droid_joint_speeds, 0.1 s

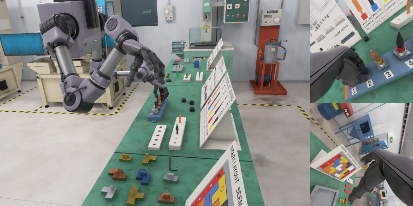R joints 25 32 122 -7 -104 -1, 483 -506 443, 2 -58 -82, 96 -23 19, 96, tips 15 -12 123, 26 105 124, 5 106 125, -16 106 122, -40 102 103. L joints -20 12 115 5 -57 11, 370 329 62, 0 0 -100, -100 -7 0, 24, tips 15 -28 124, 22 -67 125, 5 -68 125, -11 -40 60, -27 -38 54. Torso joints 613. Base. Camera 670 -1210 666, -20 90 -38, 98 19 -6

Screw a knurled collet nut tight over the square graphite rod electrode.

[0.00, 0.01, 0.00, 0.01, 0.00, 0.00, 0.00, 0.000, 0.000, 0.000, 0.000, 0.000, 0.000, 0.000, 0.000, 0.000, 0.000, 0.000, 0.000, 0.000, 0.000, 0.000, -0.02, 0.38, 0.02, 0.88, 0.09, -0.85, 0.90, 0.000, -0.011, -0.001, 0.000, 0.000, 0.000, 0.000, 0.000, 0.000, 0.000, -0.008, -0.014, 0.000, 0.000, 0.000, 0.000, 0.000, 0.000, 0.00]
